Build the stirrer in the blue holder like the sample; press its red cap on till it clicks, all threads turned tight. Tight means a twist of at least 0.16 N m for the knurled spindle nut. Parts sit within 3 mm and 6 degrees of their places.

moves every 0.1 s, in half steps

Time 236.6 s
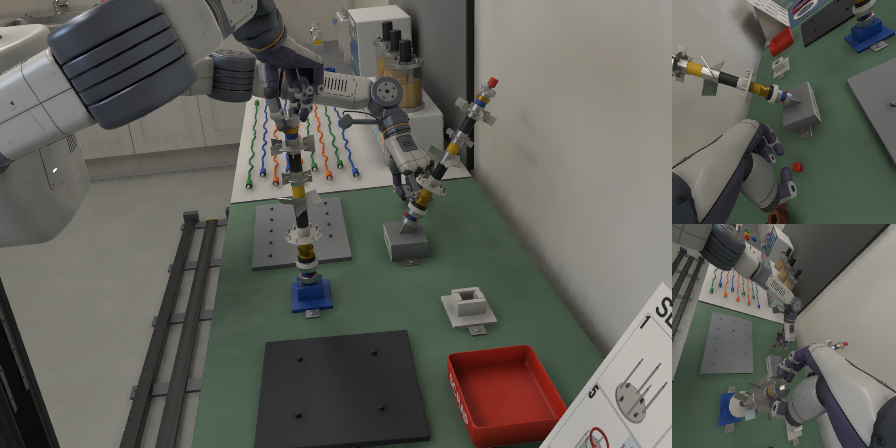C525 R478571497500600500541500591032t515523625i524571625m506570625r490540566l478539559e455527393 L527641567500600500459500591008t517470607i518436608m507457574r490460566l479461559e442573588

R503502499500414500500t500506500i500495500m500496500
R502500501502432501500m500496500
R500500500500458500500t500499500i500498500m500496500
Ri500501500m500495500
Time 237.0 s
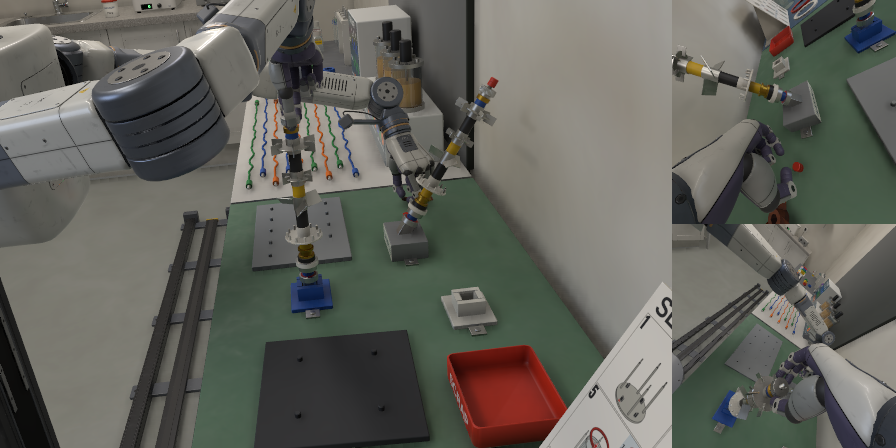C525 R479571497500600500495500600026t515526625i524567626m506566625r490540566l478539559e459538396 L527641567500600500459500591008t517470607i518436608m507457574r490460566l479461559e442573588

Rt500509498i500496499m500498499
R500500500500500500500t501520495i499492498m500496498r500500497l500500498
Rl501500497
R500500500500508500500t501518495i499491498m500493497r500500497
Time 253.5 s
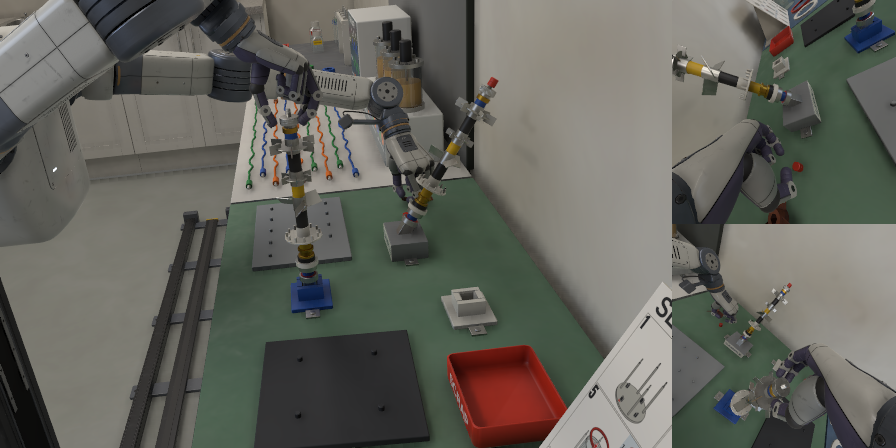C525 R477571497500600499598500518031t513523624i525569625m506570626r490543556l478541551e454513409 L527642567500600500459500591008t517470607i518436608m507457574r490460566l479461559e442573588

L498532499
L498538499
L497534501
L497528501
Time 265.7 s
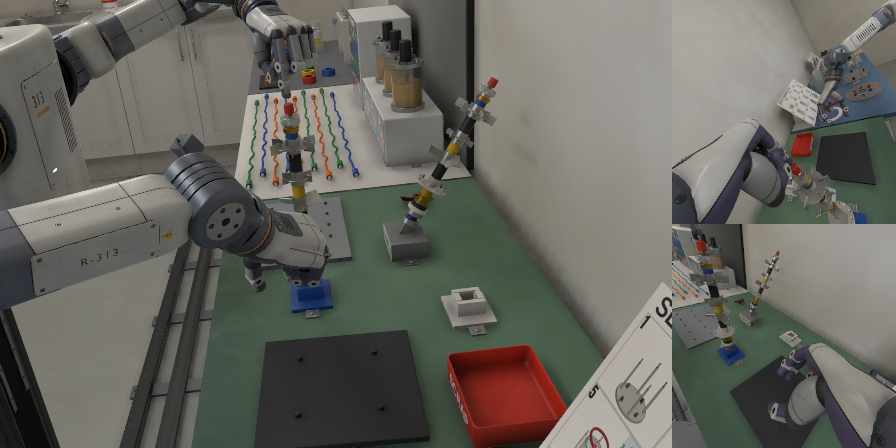C525 R476601429478589539587501549040t515519625i524574625m507574626r490540566l478539560e401553346 L478561498511594468446533577000t523455582i517450625m506456576r490460567l478462561e425535607

L500512500t499501499
L500516500t499501499
L500516500
L500514500
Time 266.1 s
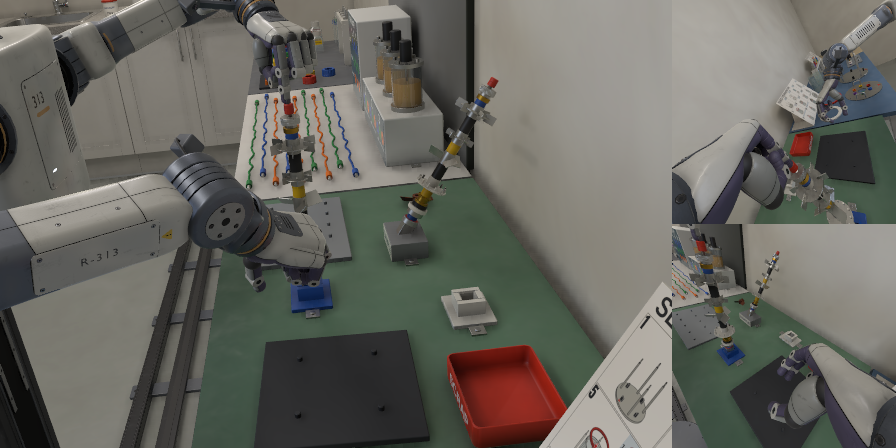C525 R476601429478589539587501549040t515519625i524574625m507574626r490540566l478539560e401553346 L478563498512594468446533577000t521456580i517452625m506457575r490460566l478462560e425536607

L500518500
L502524501
L502528501
L502528501
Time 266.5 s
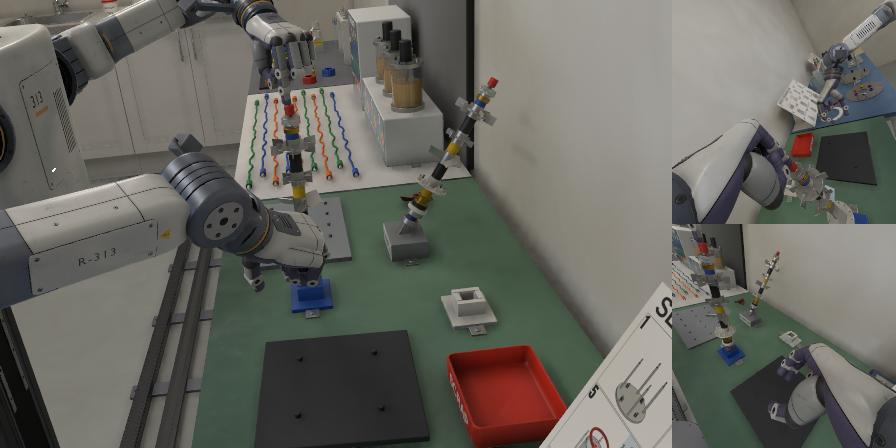C525 R475601429478589539587500549040t515519625i524574625m507574626r490540566l478539560e401553346 L477563498513593467446535577000t521456580i517450625m506457575r490460566l478462560e425537607

L502530501
L503532499i501503499
L504534499i501504499
Li501505498
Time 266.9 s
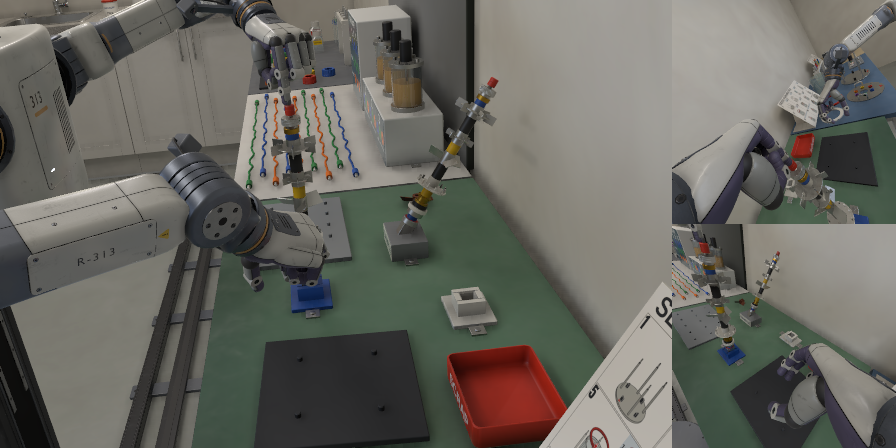C525 R475601429478589539587500549040t515519625i524574625m507574626r490540566l478539560e401553346 L477563498513593466446536576000t521456580i517449626m506457575r490460566l478462560e425537608

hold
Li501506498
hold
L502536501i501506498
hold
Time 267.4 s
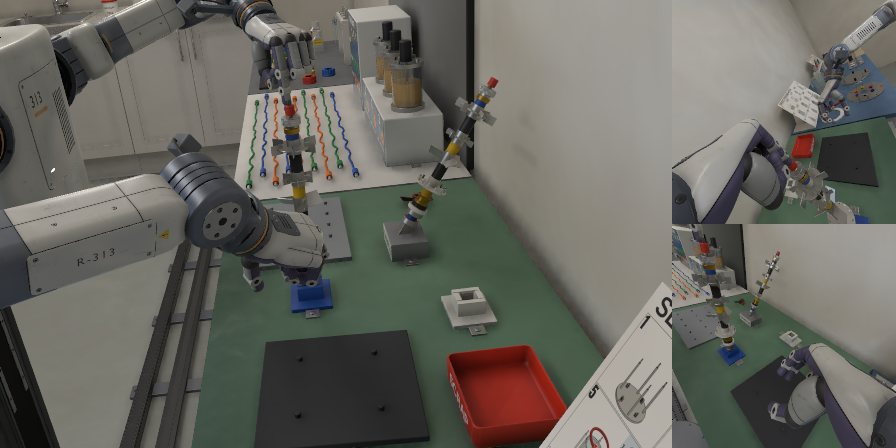C525 R475601429478589539587500549040t515519625i524574625m507574626r490540566l478539560e401553346 L477563498514593466446536576000t521456580i517449626m506457575r490460566l478462560e425538608

Li501507498
L504530499
L504520499
L506510500i501510497
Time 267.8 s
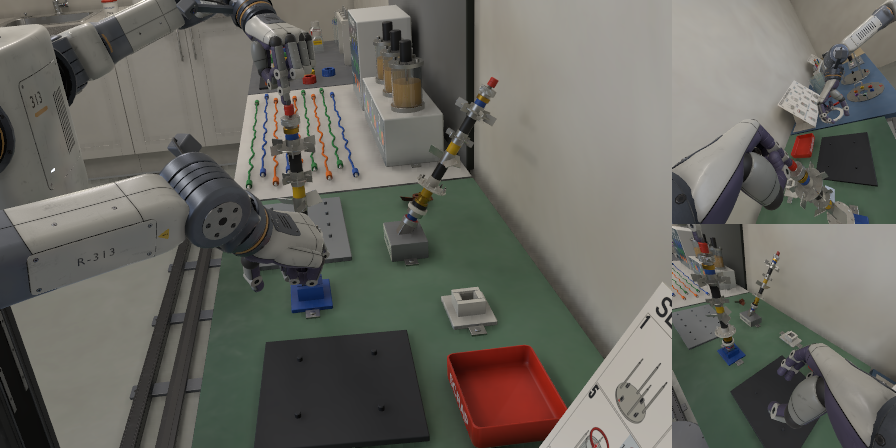C525 R475601429478589539587500549040t515519625i524574625m507574626r490540566l478539560e401553346 L477563498513593466446535577000t521456580i517451625m506457575r490460566l478462560e425537608

L504500499i501508497
L504494499505500504500
L501492498509500505500i501505498
L501492498515500505500t500499500i500502499
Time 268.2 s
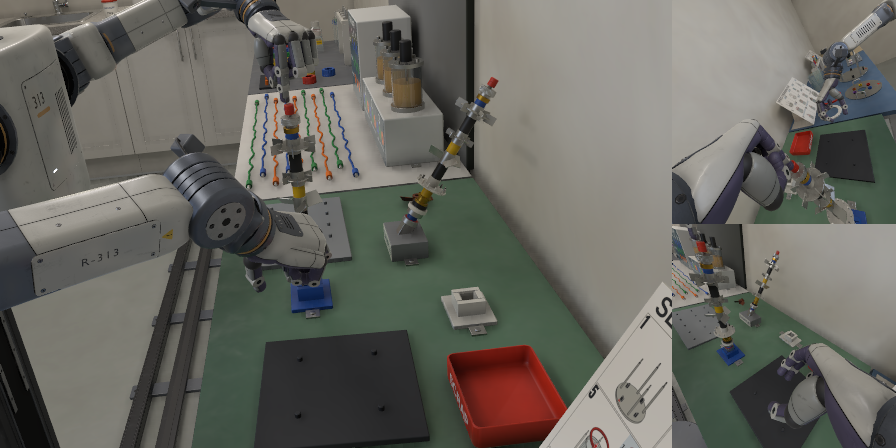C525 R476601429478589539587501549040t515519625i524574625m507574626r490540566l478539560e401553346 L478562498510595469445531578000t521457581i518457623m506457575r490460566l478462560e426536606

L501492496521500507500i500499500
L502494494525500508500i500498501
L502494494527500509500
L502494494527500509500e523458461
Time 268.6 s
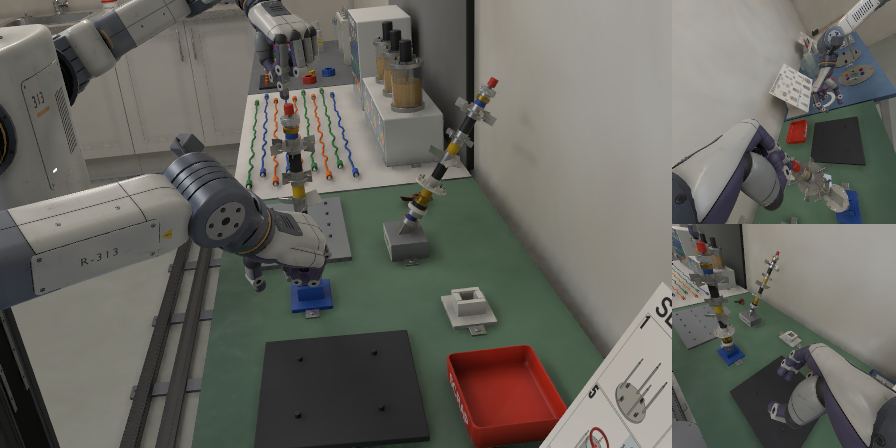C525 R476601429478589539587501549040t515519625i524574625m507574626r490540566l478539560e401553346 L478561498505599485444516582000t521457581i518456623m506457575r490460566l478462560e430530601

L502494494525500508500i499498501
L501496496519500506500i499498501
L501498498513500504500
L502498501510500503500i500498501
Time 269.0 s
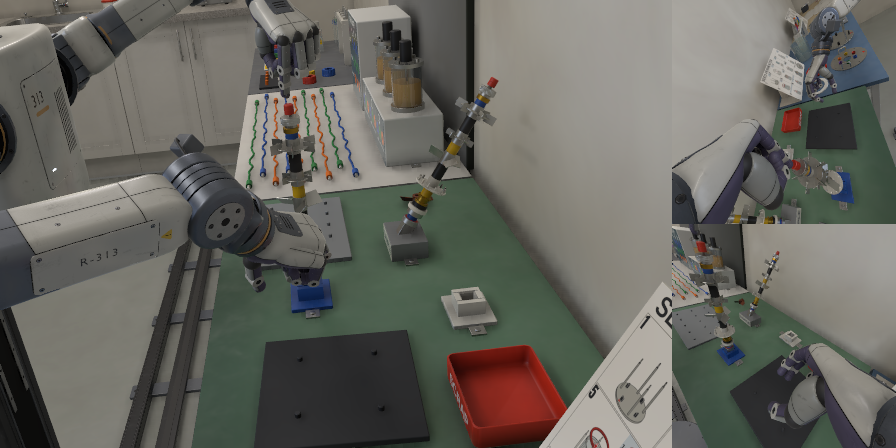C525 R476601429478589539587501549040t515519625i524574625m507574626r490540566l478539560e401553346 L478560498501600498444502583000t521456580i517453624m506457575r490460566l478462560e433524595

hold
hold
hold
Lt500500502i499496501
Lt499502517i499482504m500499511
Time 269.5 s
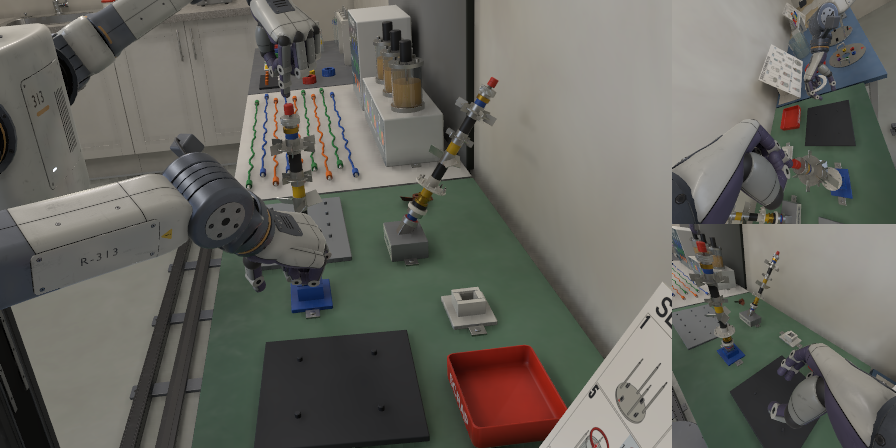C525 R476601429478589539587501549040t515519625i524574625m507574626r490540566l478539560e401553346 L478560498500600501444500583000t521456581i518452624m506457575r490460566l478462560e434523594

Lt497518537i501462504m499485534
Lt495546541i502452501m499463547
Lt495550526i506460498m501443537l501499500
Lt497539506i506476496m501456517
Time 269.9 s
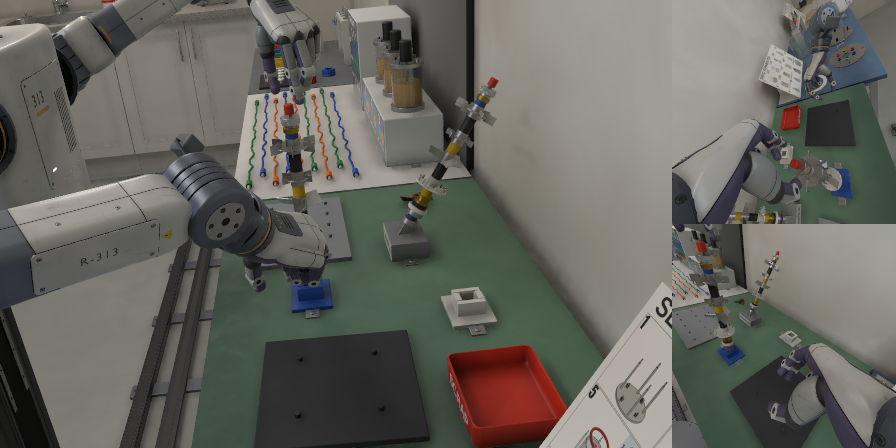C525 R476601429478589539587501549040t515519625i524574625m507574626r490540566l478539560e401553346 L478560498500600500444500583064t516494626i519407628m505423623r490460566l478461560e434523594

Lt499518497i504487497m501473502
Lm501488499
hold
L500504500t500485501i500510500m500512500
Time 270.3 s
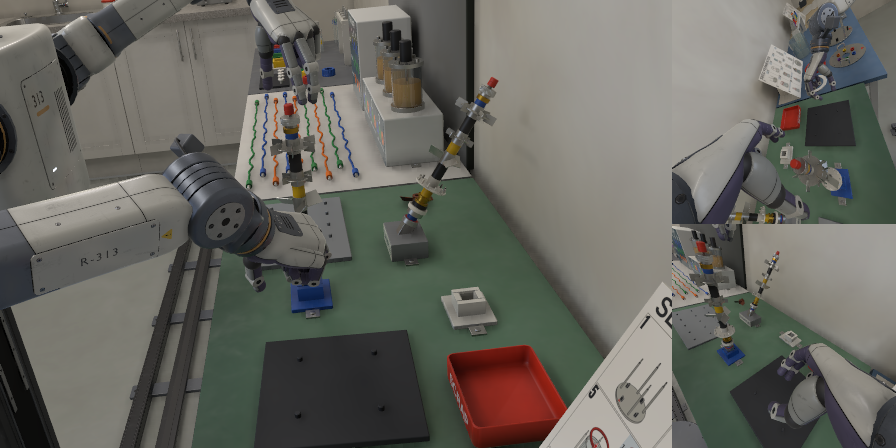C525 R476601429478589539587501549040t515519625i524574625m507574626r490540566l478539560e401553346 L478560498500600500444500583096t515512623i523395624m506395625r490460566l479461560e434523594

L499508497t500483501i500515501m500512500
L499514497t500485501i500513500m500512500
L499516497t500488500i500512500m500512500
L499518497t499486500i500512500m500512500
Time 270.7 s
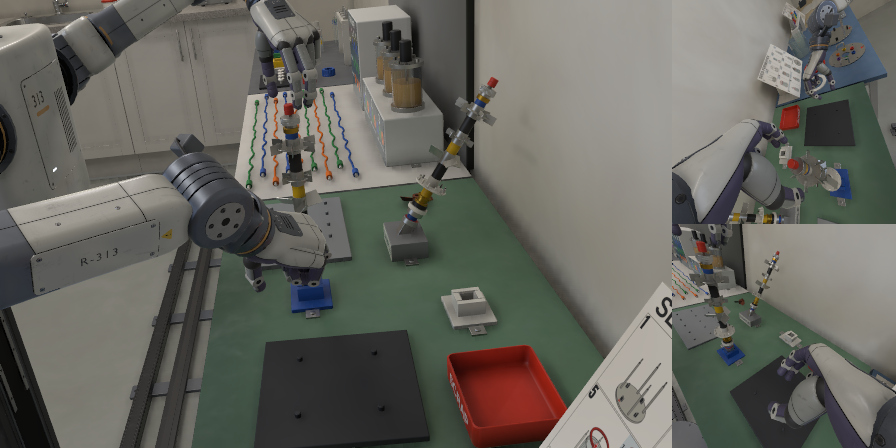C525 R476601429478589539587501549040t515519625i524574625m507574626r490540566l478539560e401553346 L478562498500600500444500583068t515493624i523411625m506410625r490460566l479461560e434524594

L499516497t500487500i500512500m500512500
L499516497t500489500i500512500m500512500
L501514498t500492500i500511500m500512500
L501512498t500499500i500501500m500501500r500500499l500500499
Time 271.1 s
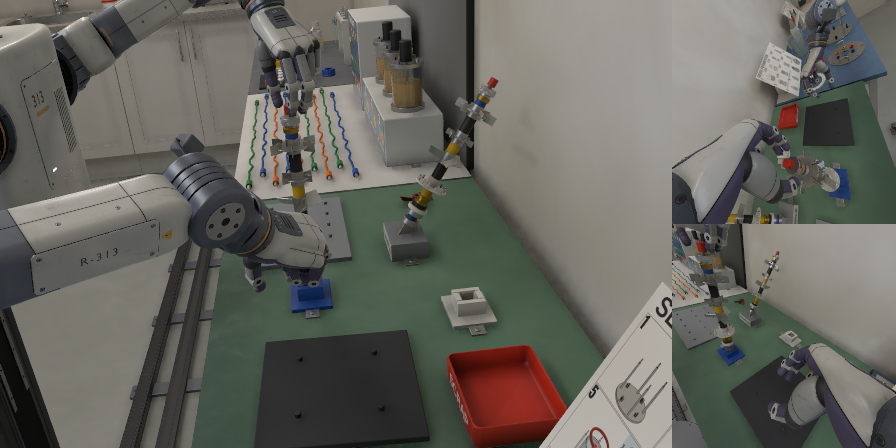C525 R476601429478589539587501549040t515519625i524574625m507574626r490540566l478539560e401553346 L478565497500600500444500583037t515479625i523427625m506426625r490460566l479461560e435525594

L500508500t500499500i500503500m500503500
Lt500499500
Lt500493499i500506500m500506499r500500499l500500499
Lt500495500i500505500m500505500r500500501l501500500
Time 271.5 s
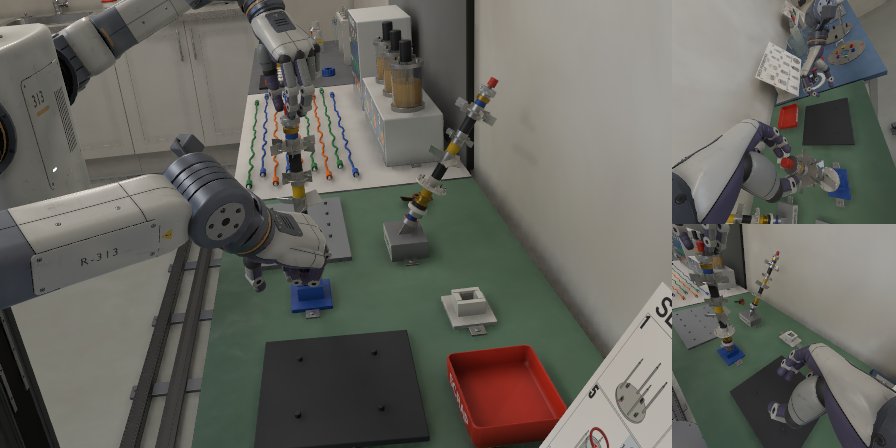C525 R476601429478589539587501549040t515519625i524574625m507574626r490540566l478539560e401553346 L478567497500600500444500583032t515477624i523430625m506429625r490460565l478461559e435526594

Lt500496500i500505500m500505500
Lt500497500i500505500m500504500
Lt500496500i500505500m500505500
Lt500496500i500505500m500505500
